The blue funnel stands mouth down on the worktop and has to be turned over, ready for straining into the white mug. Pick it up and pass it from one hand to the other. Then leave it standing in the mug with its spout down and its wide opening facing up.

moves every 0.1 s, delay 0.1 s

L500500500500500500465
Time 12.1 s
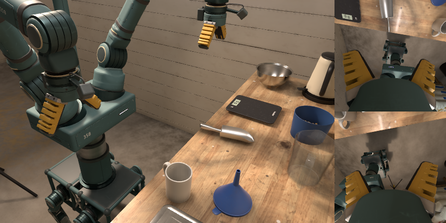C533 R448582368500600500443500418087e383521421 L540567458500600500443500418087e485525522

L501504493
L502509482499501499500
L502515470498502498500
L503519462497503497500
L504522457496504496500
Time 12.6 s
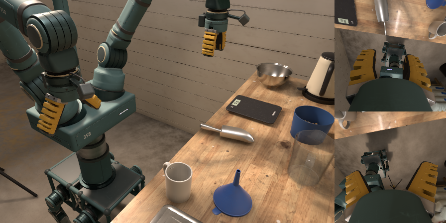C533 R448582368500600500443500418087e383521421 L540572447502600498441499419054e488528515

L504524455495504495500
L504526453495504495500
L504527452495505495500
L504527453494505494500
L504528454494505494500
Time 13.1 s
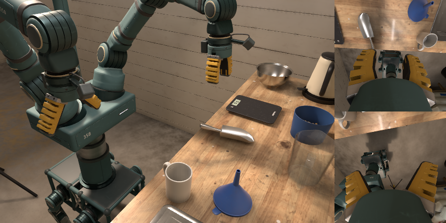C533 R448582367500600500443500418087e383521421 L542586423510599489434498424054e492536500

L504528455494505494500
L504530454494505494500
L504531455493506493500
L504532456493507492500
L504533457492507492500
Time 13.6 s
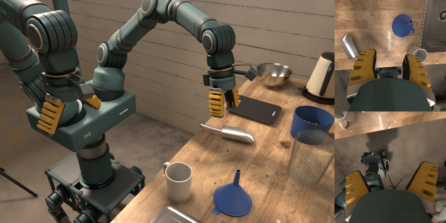C533 R448582367500600500443500418087e383521421 L544599402518596478428498431054e494544488

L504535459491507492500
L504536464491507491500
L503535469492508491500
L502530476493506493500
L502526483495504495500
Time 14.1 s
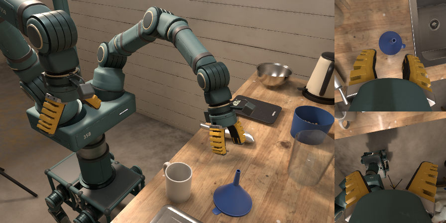C533 R448582368500600500443500418087e383521421 L545617383527589463419500441054e495555477

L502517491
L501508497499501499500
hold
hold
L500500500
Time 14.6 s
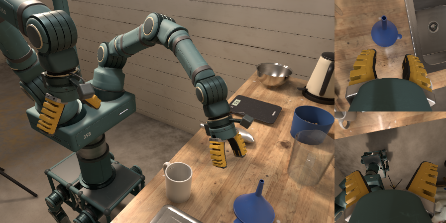C533 R448582368500600500443500418087e383521421 L545623380529587459418500443054e496560474

hold
hold
L508502496498500498500
L520505490494499496500
L530510485490499493500
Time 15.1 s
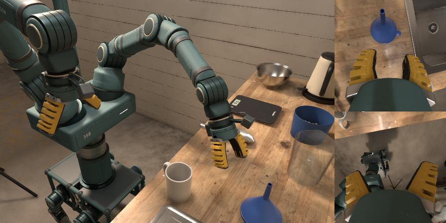C533 R448582368500600500443500418087e383521421 L548624378531584456418500443054e496562473

L533513481486498490500
L529514480485498489500
L525515480485498488500
L522516480487499490500
L518517480490499493460
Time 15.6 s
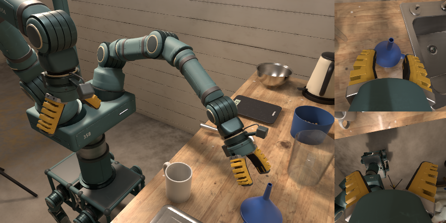C533 R448582367500600500443500418087e383521421 L563631368545565439420500440054e498575467

L515516483494499496460
L511513485497500498460
L508508490499500499500
hold
L501501500500500500460
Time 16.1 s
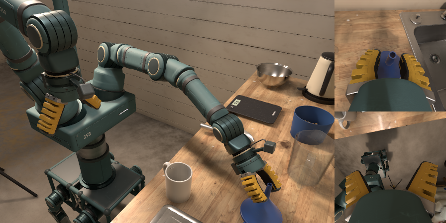C533 R448582367500600500443500418087e383521421 L568637362548560436420500440018e499591462

hold
hold
hold
R501500500500500499460 L500499500
R506501502500498497460 L499492500
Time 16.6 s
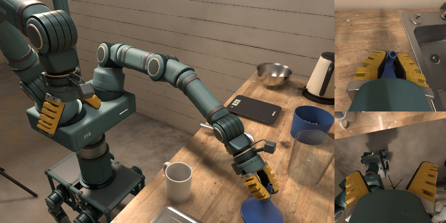C533 R448582367500600500443500418087e383521421 L568637362548560436420500440013e499591462

R512503505501496493460 L499484502
R517504507501494489500 L498478504496500501500
R519504507501493486460 L497478507493500502500
R523504508501491485475 L495477511488500504500
R526505509501491484500 L494477514485500505500
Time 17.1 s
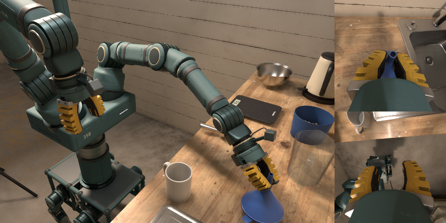C533 R455583370516599502451510413046e383520421 L567628364547557432420494440012e500582465

R528506510501490483500 L493478518482500506500
R529506510501491483500 L491479520482500506500
R530506510501491483500 L490481523482500506500
R531507511502491483500 L489482524483501506500
R531507510502491483500 L490484525483501506500e507479529
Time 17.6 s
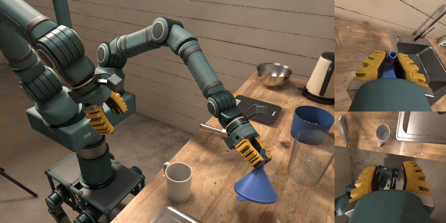C533 R470586375543590508471522407046e384521420 L563617374542538418423468445012e502563478

R531507511501490483500 L489484526482501506500e506481528
R530506511501490483500 L488486527482500505500e507485528
R531506511501491483500 L488486529482500505500e508487530
R531507511502491483500 L489488528483500506500
R532507511502491483500 L488488528482501506500
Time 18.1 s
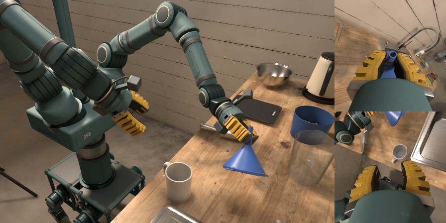C533 R488590381567571521498530405046e390524414 L556609390539513409428443461012e507553496

R530506510501491483500 L488489526482501505500
R529505510501491483500 L489490527482500505500
R528506511501490483500 L490491526483500506500
R527506511501490483500 L490491525482500506500
R525505510502491483500 L491492522482500505500
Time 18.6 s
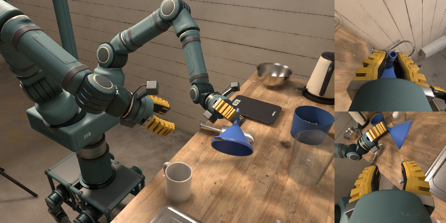C533 R503593386580549534522528407046e397531403 L551604404539488409435426482013e511552507

R524504510502491483500 L492494521482500505500
R523504510501490483500 L493494518482501505500
R521504509501490483500 L494494516482501505500
R517503508501492483500 L495495512483500505500
R514502507501493485500 L496496508485500505500
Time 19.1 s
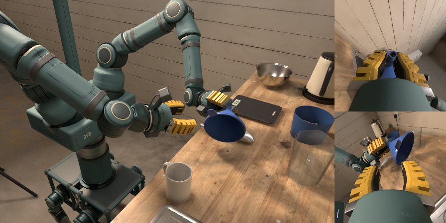C533 R514595390584525548543521412046e402541393 L548601413541467415442419504013e514555511

R511501506501493488500 L498496505487500504500
R509502506501494491500 L499496503490500503500
R505501503 L500498501494500502500
R501500501500499498500
hold
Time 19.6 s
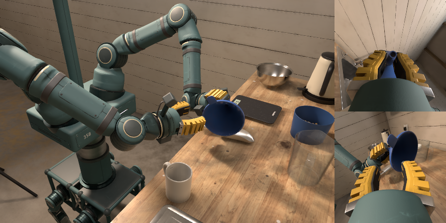C533 R518596393583511555554514417046e407550386 L547599415543455422447417518013e517560511

hold
R509502506500500499500
R517502511
R520502514500500498500
R519501512500500499460
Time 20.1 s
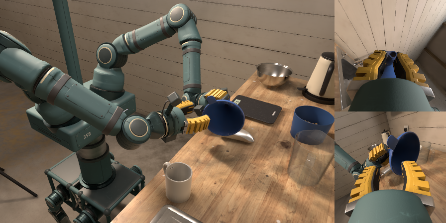C533 R523596395583510555554513417046e409551385 L547599415543455422447417518013e517560511

R514502510500500499460
R510501507500500500460
R506501504
R502500501500500500460
R500500500500500500480
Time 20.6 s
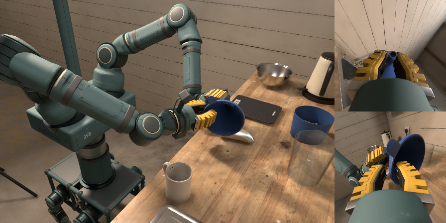C533 R529597399583509556554513417007e414554385 L547599415543455422447417518013e517560511

hold
R500500500
hold
hold
L500500500500500500526
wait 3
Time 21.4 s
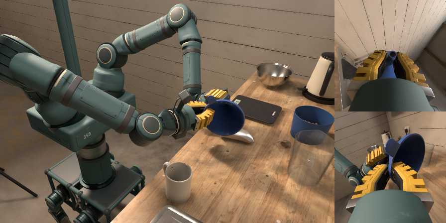C533 R528597399583509556554513417001e414554385 L547599415543455422447417518012e517560511

hold
hold
R498500499498499500500 L496503509500500500536
R494499497494498499500 L490510523
R491499496490497499500 L488512537
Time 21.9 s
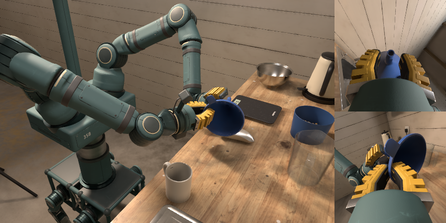C533 R528597399582510556555511417001e413553385 L546600417543455422447417518064e518559513

R489499496487496500500 L491509544
R488500494484495500500 L498503543
R486500492482494499500 L503499537
R485500492481493499500 L504496524
R485500491481493500500 L502498511
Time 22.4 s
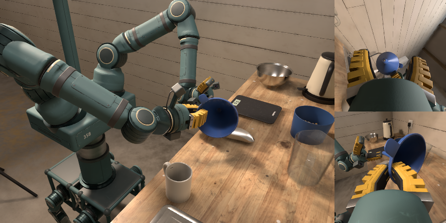C533 R522597396578523558561492421001e411549388 L543603436543455422447417518071e517556523

R485500491481493500500
R486500491481494499500 L500500500
R486500491481494499500
R485500490481493499500
R485500490481493500500
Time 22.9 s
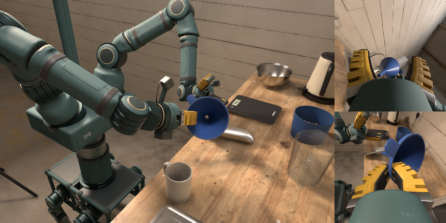C533 R515597392572542556569466436001e407542393 L544602439543455422447417518071e517555525

R486501490481494500500
R487501490481494499500
R487501490482493499500
R487502490482493500500
R488502490481494500500
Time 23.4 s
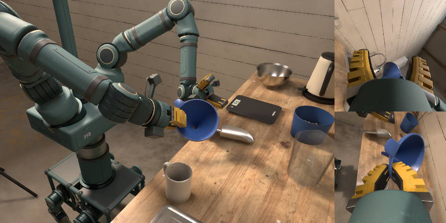C533 R507597387566559547575448460001e404537397 L544602439543455422447417518071e517555525

R489502491481494499500
R489503491481494499500
R490505491481494499500
R491505491481494500500
R492505491482494500500
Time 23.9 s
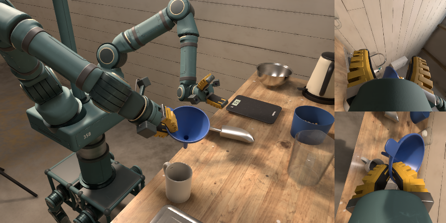C533 R501599382562572531578438487001e400533401 L544602439543455422447417518071e517555525

R493505492483494499500
R494506494484494499500
R495506495487495500500
R497505497491497500500
R498502497
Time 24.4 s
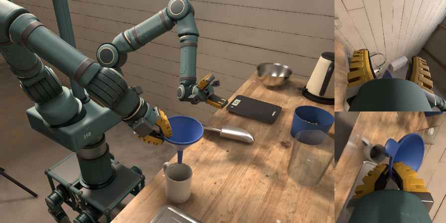C533 R498602378560579516578438514001e398530404 L544602439543455422447417518071e517555525

hold
hold
hold
R500515500
R500530500
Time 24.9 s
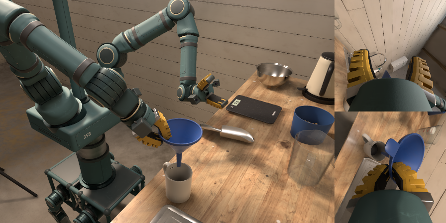C533 R497603378560579513577439517001e399531404 L544602439543455422447417518071e517555525

R500543500
R500546500
R500542500501500499500
R500535500e504519480
R499526499e501516483
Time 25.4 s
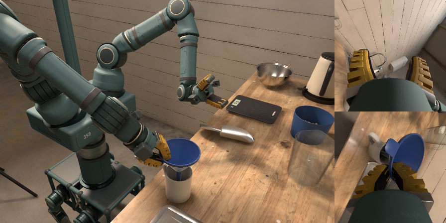C533 R497622378560579514577438516001e402537396 L544602439543455422447417518071e517555525

R500518500e500511489
R500509501e500506495
Re500502498
hold
hold
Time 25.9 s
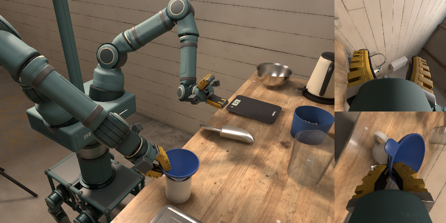C533 R497630378560578514577438516001e402542391 L544602439543455422447417518071e517555525

R500500500500500500518
hold
hold
hold
hold
hold
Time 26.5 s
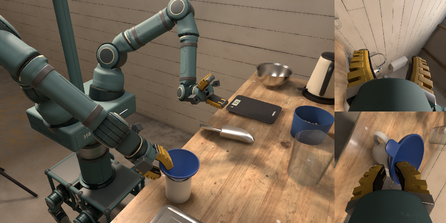C533 R497630378560579514577438516026e402542391 L544602439543455422447417518071e517555525

R499498499
R494491498
R488483497500500500524
R484474497
R482467495500500500540
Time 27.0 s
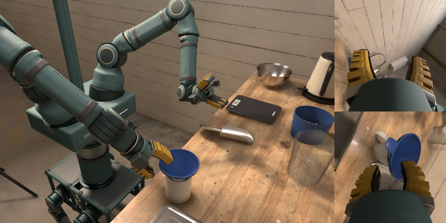C533 R494625377560578514577438516051e400540393 L544602439543455422447417518071e517555525

R482462495500500500535
R483461496
R488466497
R491472497
R496484498
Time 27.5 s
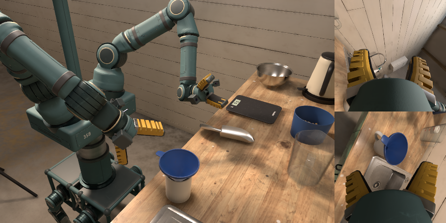C533 R486607375560578514577438516087e390531402 L544602439543455422447417519071e517555525

hold
R500499500
R500500500
hold
hold
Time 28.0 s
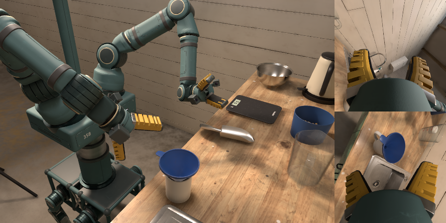C533 R485604375560578514577438516087e388530404 L544602439543455422447417518071e517555525

hold
hold
hold
hold
hold
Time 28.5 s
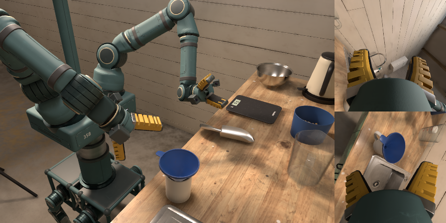C533 R485604375560578514577438516087e388530404 L544602439543455422447417518071e517555525

done
